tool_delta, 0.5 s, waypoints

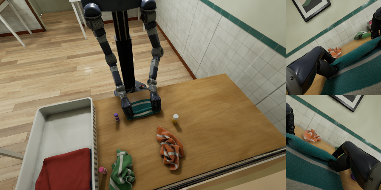R -93 899 475, 34 72 -60, 19 -68 -71, 4, tips 18 34 124, 17 55 126, 6 52 128, -13 48 122, -28 88 110. L 76 900 522, 0 73 -69, -19 68 71, 6, tips 18 -32 124, 21 -53 127, 3 -53 127, -13 -49 123, -28 -88 109. Base. Camera 1733, -1 80 59, 100 1 0

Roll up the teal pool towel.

R501495499524501504545t496480501i504524499m499526497r500528500l501493500 L499504497477499495543t497518501i499475499m501474498r500476500l501509500
